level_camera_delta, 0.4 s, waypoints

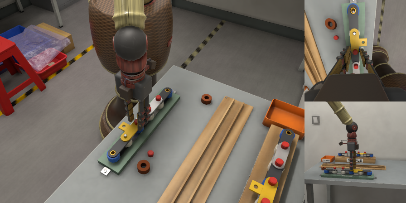R -57 622 532, 0 100 0, -84 0 54, 33. Base. Camera 1481, -1 72 70, 100 1 0

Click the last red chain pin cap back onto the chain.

R510471482 B500500500
